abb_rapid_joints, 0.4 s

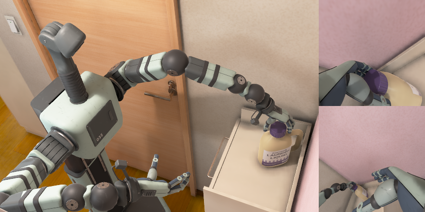R joints 146 59 53 106 14 -26 30, 516 -120 464, -6 98 -18, 96 1 -27, 81, tips 13 -10 103, 18 89 104, 3 90 105, -11 90 102. L joints 126 1 -20 67 -7 -24 21, 678 336 201, 0 -1 -100, -91 -40 1, 74, tips 13 4 104, 18 -83 105, 3 -83 105, -10 -83 102. Torso joints 831. Camera 861 -531 1284, -44 52 -73, 84 53 -13
T_ROB_R: MoveAbsJ [146.2,58.6,52.8,105.9,13.8,-25.5,30.2], vmax, fine, tool0;
T_ROB_R: g_MoveTo 80.6;
T_ROB_R: Set_thumb [12.5,-10.3,103.3];
T_ROB_R: Set_index [17.8,89.0,104.3];
T_ROB_R: Set_middle [3.3,89.6,105.3];
T_ROB_R: Set_ring [-10.6,89.9,102.2];
T_ROB_L: MoveAbsJ [125.6,1.4,-20.0,67.0,-7.3,-23.8,21.2], vmax, fine, tool0;
T_ROB_L: g_MoveTo 74.2;
T_ROB_L: Set_thumb [13.2,4.1,104.2];
T_ROB_L: Set_index [17.9,-82.7,105.1];
T_ROB_L: Set_middle [3.1,-82.8,105.5];
T_ROB_L: Set_ring [-10.4,-82.7,102.3];
Set_torso [831.4];

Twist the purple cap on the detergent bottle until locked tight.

T_ROB_R: MoveAbsJ [146.3,58.6,52.8,106.0,13.8,-25.5,30.2], vmax, fine, tool0;
T_ROB_L: MoveAbsJ [113.9,-5.9,-20.1,46.8,19.7,-51.4,49.6], vmax, fine, tool0;
T_ROB_L: g_MoveTo 74.4;
T_ROB_L: Set_thumb [13.2,4.9,104.2];
T_ROB_L: Set_index [17.9,-82.4,105.0];
T_ROB_L: Set_middle [3.1,-83.0,105.4];
T_ROB_L: Set_ring [-10.1,-82.4,102.2];
